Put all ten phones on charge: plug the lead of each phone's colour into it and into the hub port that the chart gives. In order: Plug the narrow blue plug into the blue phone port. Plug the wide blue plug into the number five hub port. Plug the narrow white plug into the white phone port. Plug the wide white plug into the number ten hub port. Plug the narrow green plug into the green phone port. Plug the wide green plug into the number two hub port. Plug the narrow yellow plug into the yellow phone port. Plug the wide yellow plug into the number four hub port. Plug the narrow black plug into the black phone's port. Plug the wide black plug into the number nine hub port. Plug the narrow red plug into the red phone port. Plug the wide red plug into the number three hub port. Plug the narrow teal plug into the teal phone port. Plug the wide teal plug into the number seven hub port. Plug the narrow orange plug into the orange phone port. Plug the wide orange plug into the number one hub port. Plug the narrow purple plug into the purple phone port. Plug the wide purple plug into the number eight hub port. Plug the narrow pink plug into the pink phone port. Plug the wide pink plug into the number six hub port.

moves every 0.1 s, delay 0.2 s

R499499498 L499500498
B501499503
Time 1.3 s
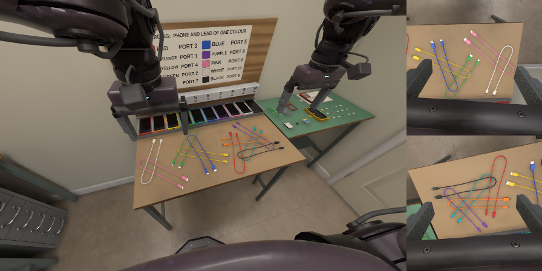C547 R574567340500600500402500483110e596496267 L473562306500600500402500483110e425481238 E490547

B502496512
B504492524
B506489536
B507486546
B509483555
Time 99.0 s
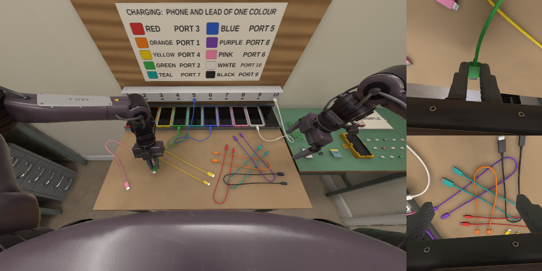C555 R587619321475597503488500401110e629549250 L445646307506592462599500516015e393543291 E500555

L509489523500461500500
L506489526500462499500
L503490528500462499500
L501490531500461500500
L498490532500461500500
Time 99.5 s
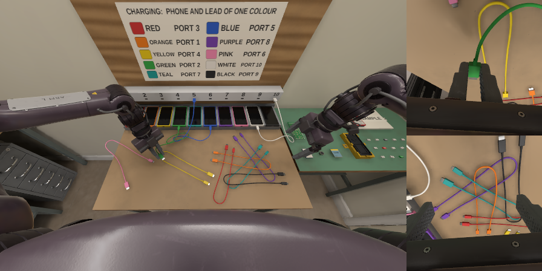C555 R587619321475597503488500401110e629549250 L451640319531592475562500579015e385546283 E500555

L494489533501461500500e493501490
L491490533501461500500
L488489533501462500500
L484490532500462500500
L480489532500461500500
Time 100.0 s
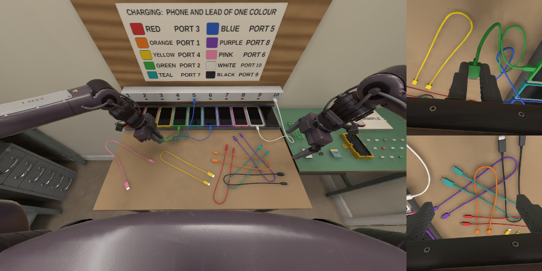C555 R587619321475597503488500401110e629549250 L449635338539592503491500600015e380549277 E500555

L477490530500461500500
L475489528500461500500e500498501
L473489525501462500500e503495503
L470489523501462500500
L469490522500462500500
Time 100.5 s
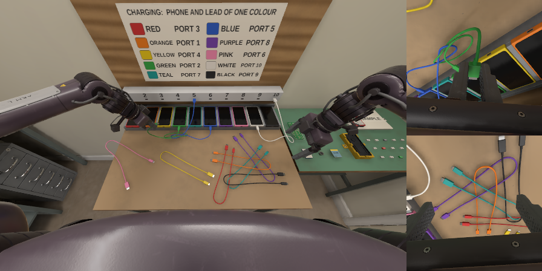C555 R587619321475597503488500401110e629549250 L438629355526592529425501567015e379549275 E500555

L470492528500464500500
L474496535500469500500
L485499540500482500500
L495502541
L499501534e525500526
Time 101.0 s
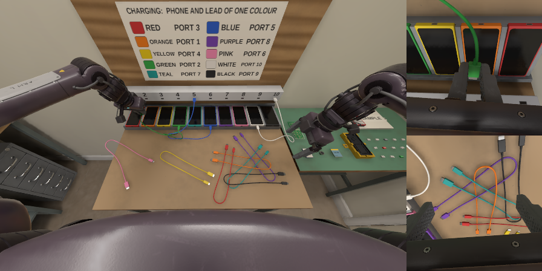C555 R587618322475597503488500401110e629549250 L421624372502592539400501504015e383547281 E500555

L500500524e521498520
L500499512
hold
hold
L499499499
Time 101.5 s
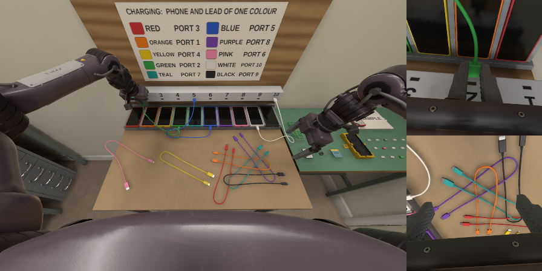C555 R587619321475597503488500401110e629549249 L420625388500592539400500499015e394548292 E500555

hold
hold
hold
hold
hold
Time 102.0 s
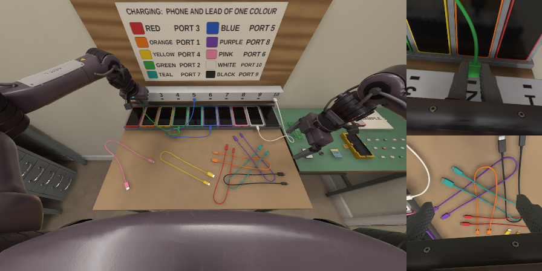C555 R587619321475597503488500401110e629549250 L420625388500592539400500499015e394548292 E500555

hold
L499500502500499501500
L499500506
L499500506
L499500505
L500499504
L500499505
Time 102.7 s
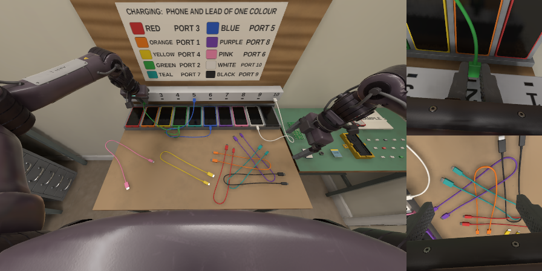C555 R587619321475597503488500401110e629549250 L420625390499592539400500498015e396548294 E500555

L500499508
L499499510
L499499512
L499499514
L499499515
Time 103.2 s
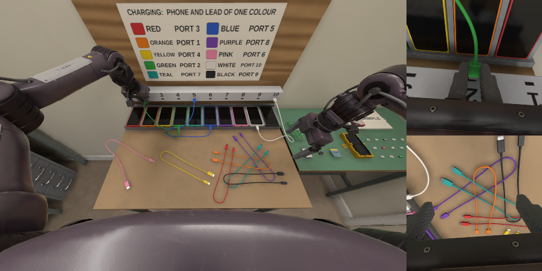C555 R587619322475597504488501401110e629549251 L420626392499593537400499498015e399548298 E500555

hold
hold
hold
L499499511
L499499507
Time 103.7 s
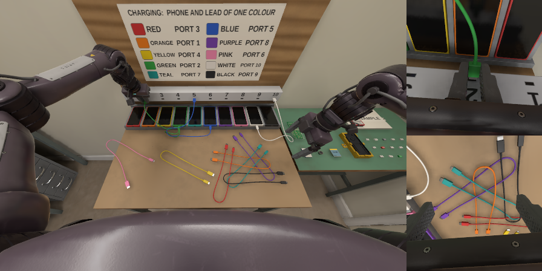C555 R587619323475597504488501401110e629549253 L420626393499594535400499498015e401548300 E500555

L499499504
L500499500
L500499497
L500498494
L500498493
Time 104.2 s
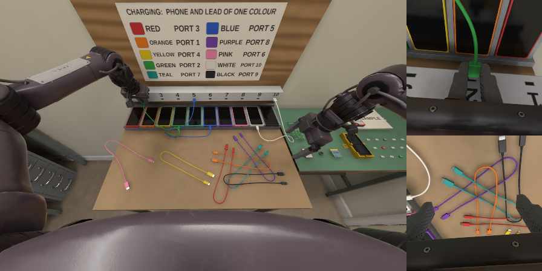C555 R587619322475597503488500401110e629549251 L420626391499592538400499498015e397548295 E500555

hold
hold
hold
L499500499
hold
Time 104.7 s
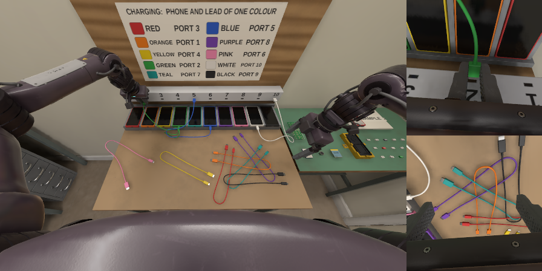C555 R587619321475597503488500401110e629549250 L420625389499592539400500498015e395548293 E500555

hold
hold
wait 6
L500499500
L500499501500501499500
L500499503
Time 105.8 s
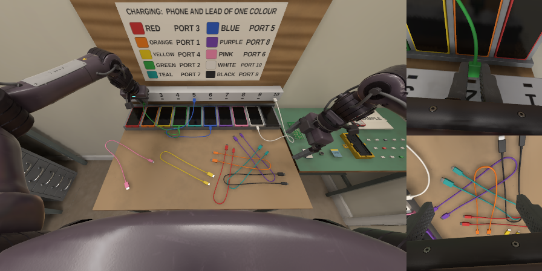C555 R587619321475597503488500401110e629549250 L420625389499592539400500498015e395548293 E500555

L500499504
L500499504
L499499505
L499499506
L499499508
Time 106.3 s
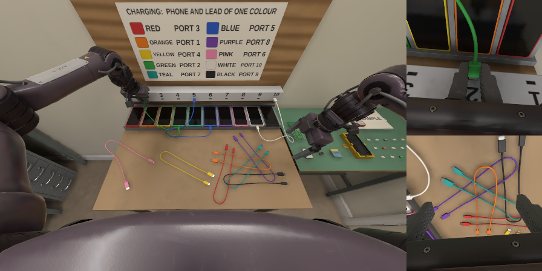C555 R587619321475597503488500401110e629549250 L420625391500592539400500499015e397548295 E500555

L498500510
L498500510
hold
hold
L498500503
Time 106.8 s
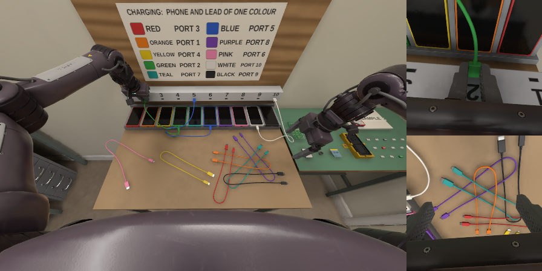C555 R587619322475597503488500401110e629549251 L420625394500593537400501500015e400549298 E500555

L498500501502499500512
hold
L499499501502500500500
hold
hold
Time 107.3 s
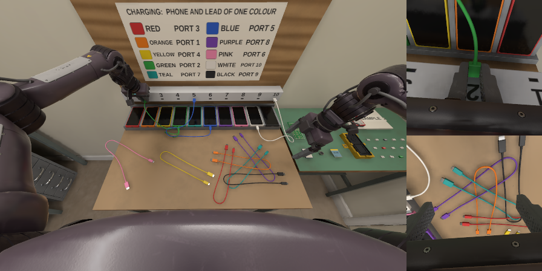C555 R587619322475597503488500401110e629549250 L420625393500592538400500499016e399549297 E500555

hold
L499497497
L500488493
L500480486
L500478472e482489485
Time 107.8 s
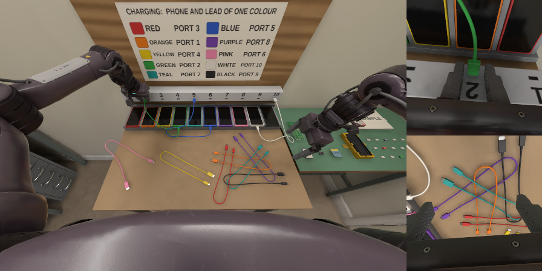C555 R587619321475597503488500401110e629549249 L420624393500592540400500499027e398549295 E500555

L504482458500502500500e475490477
L513494450500506500500e475497475
L523507446499510500500
L530516448499512500500
L534521452499514500500
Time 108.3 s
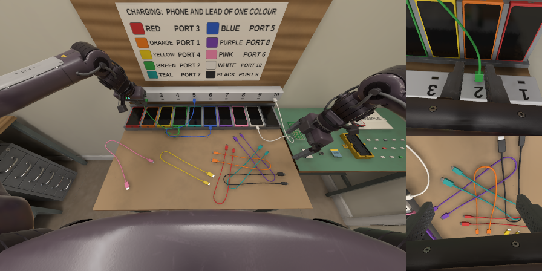C555 R587619321475597503488500401110e629549250 L424617374502592540400500505027e386545284 E500555

L533522455499514500500
L530520458499512500500
L523515467500510499500
L515510477500507499500e498501497
L508505488
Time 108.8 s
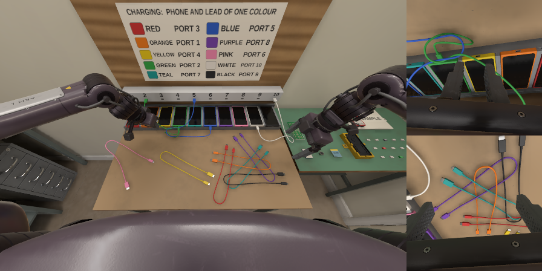C555 R587619321475597503488500401110e629549250 L442628349511592537404500529027e379549276 E500555

hold
hold
L499499499
L501500497500502500500
L511502492500508500500
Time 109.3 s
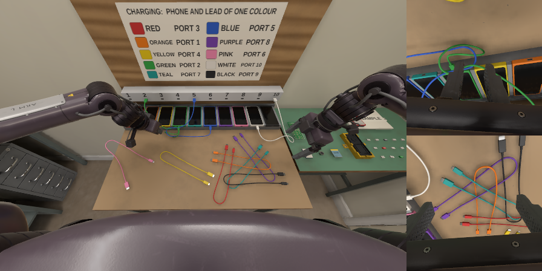C555 R587619321475597503488500401110e629549250 L445630345513592537406500533027e379549274 E500555

L523505486500515500500
L535509478500522500500
L544512471500529500500
L548513466500533500500e511503517
L549513462500534500500
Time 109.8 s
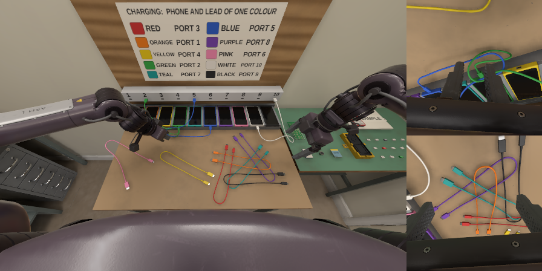C555 R587619322475597503488500401110e629549250 L457633338523592532418500558027e380551277 E500555

L548513459500535500500
L546514457500536500500
L544514456500536499500
L541515454500536499497e528506525
L536514456500535500500
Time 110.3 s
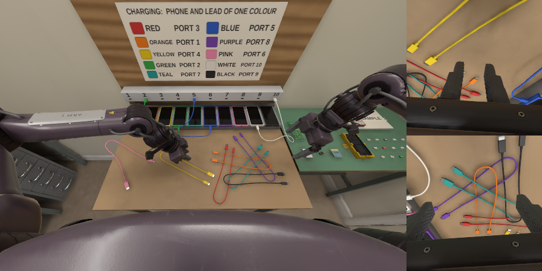C555 R587619322475597503488500401110e629549250 L484641316537592511473500596027e389554288 E500555

L530512460500532500500
L522509468500525500500
L514506478500517500500
L506503488500509500500
hold
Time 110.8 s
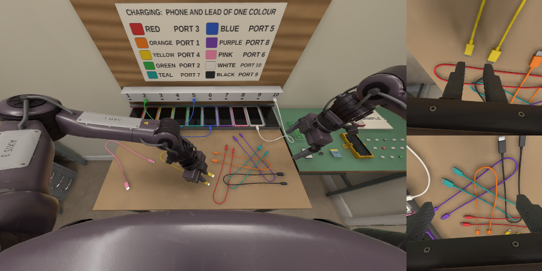C555 R587619321475597503488500401110e628549250 L501648295537592488530500595024e404558300 E500555

hold
hold
hold
hold
L498511500500504499500
L496522500500508499500
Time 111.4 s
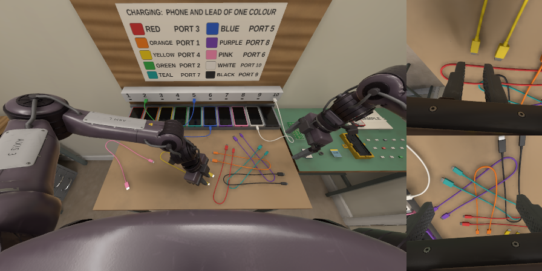C555 R587619322475597503488500401110e629549250 L502649294536592486535500594024e407559301 E500555

L496524500500507500500e507507503
L498520500
L498512500500501500500
L499505499
hold
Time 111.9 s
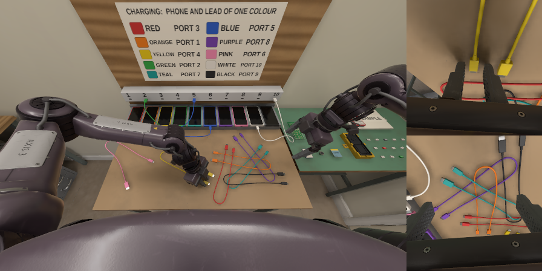C555 R587619321475597503488500401110e629549250 L501658294535592483543500590024e409562302 E500555

L499501498500500500476
hold
hold
hold
hold
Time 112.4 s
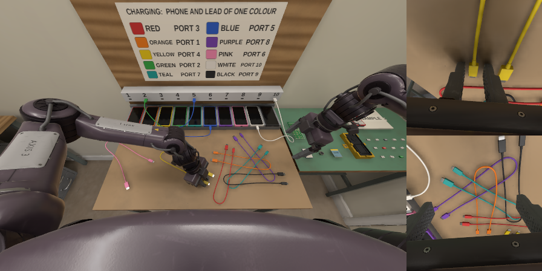C555 R587619321475597503488500401110e629549250 L501659294535592483544500590018e410563302 E500555

hold
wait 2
L500489499500492500500
L499478502500484500500
L494475510500477500500
L488479520500472500500
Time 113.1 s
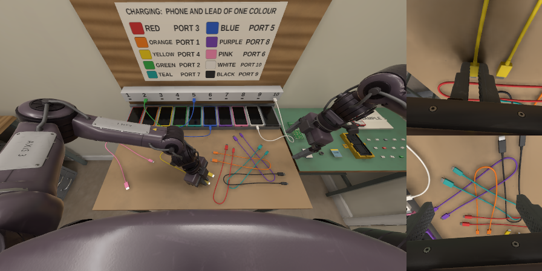C555 R587619321475597503488500401110e629549250 L501656294536592486536500593011e408562301 E500555

L479485530500468500500
L473491537500465500500e476494484
L468495539500465500500e479494484
L464496540501465500500
L461497540501464500500
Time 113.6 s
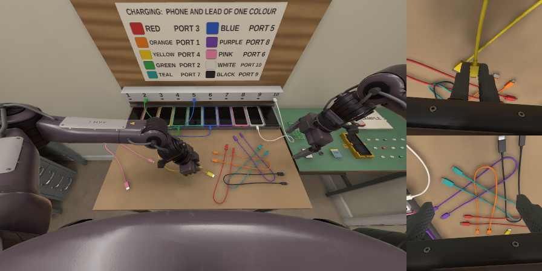C555 R587619322475597503488500401110e629549250 L491648310538592508477501597011e396559294 E500555

L459497538500464500500
L457497536500465500500
L455496535501465500500e490495490
L452497532500465500500e491493492
L451497530500465500500
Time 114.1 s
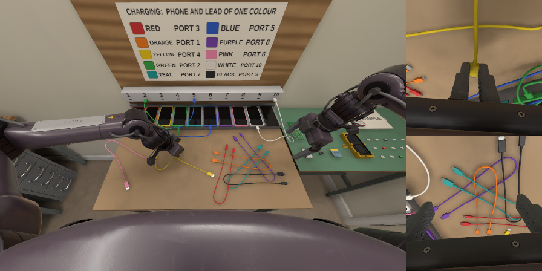C555 R587619322475597503488500401110e629549250 L469646331524592531421501561011e386558285 E500555

L452499530500466500500
L456504530500469501500
L472510532500480501500
L488514533501492500500
L497509528501498500500
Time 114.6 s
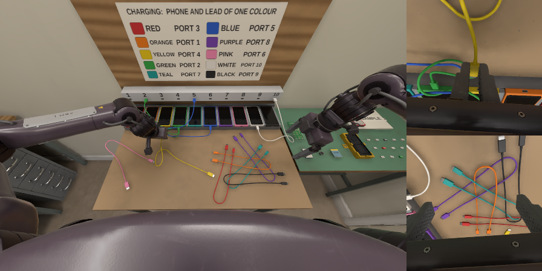C555 R587619322475597503488500401110e629549250 L444647349501592539400500503011e384557282 E500555

L500503521e512499513
L501500511e508497509
Le503500503
hold
hold
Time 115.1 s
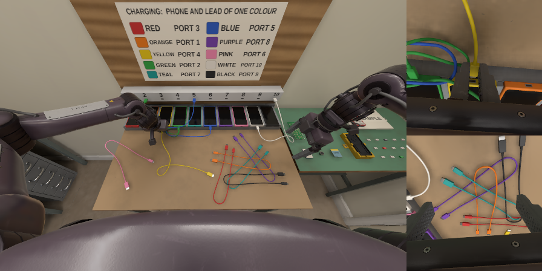C555 R587619321475597503488500401110e629549250 L442650361500592539400500499011e389559288 E500555

L498500503
L498499506
L499499506
L499499504
L499499504
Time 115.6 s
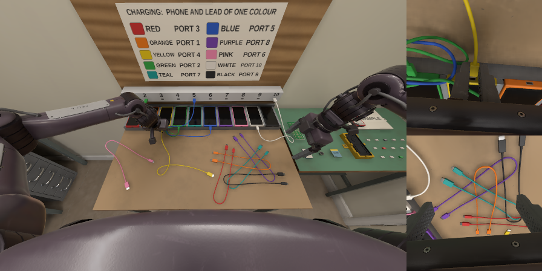C555 R587619321475597503488500401110e629549250 L442651363500592539400500499011e390559288 E500555

L499499505
L500499506
L500499508
L499499509
L498499510
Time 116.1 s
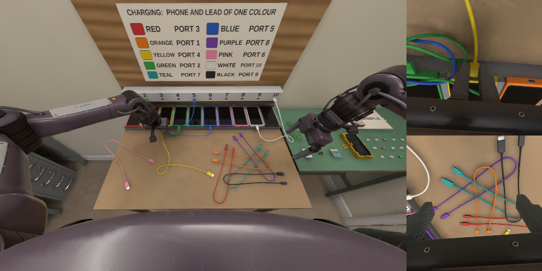C555 R587619322475597503488501401110e629549251 L442651365500593538400500499011e391560290 E500555

hold
hold
hold
L499499504
L499499501502499500512
hold
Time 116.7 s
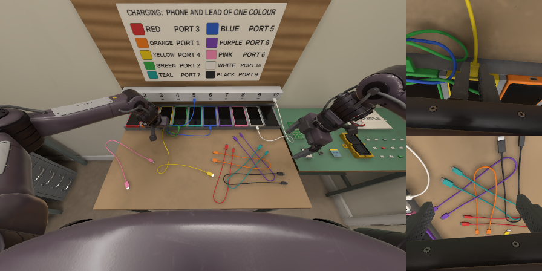C555 R587619322475597503488500401110e629549251 L442651366500593538400500499011e392560291 E500555

hold
hold
hold
L499500498
L499497497
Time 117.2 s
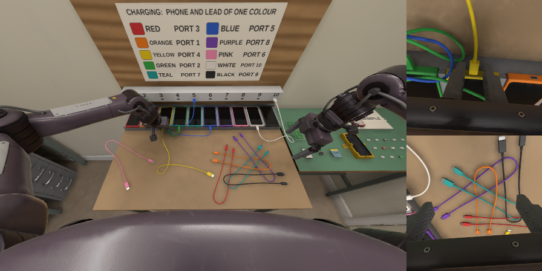C555 R587619321475597503488500401110e629549250 L442651366499592539400500498023e392560290 E500555

L499488494
L500477491
L502467483500502500500
L505461475500505500500e488484489
L518461469500513500500e489482491
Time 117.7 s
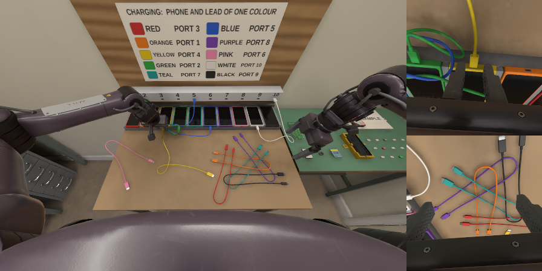C555 R587619321475597503488500401110e629549250 L442644363500592539400500499023e390558288 E500555

L533465465500523500500
L542469464499530500500
L546472464499533500500
L547474462500535500500
L546478460500536500503e507489507
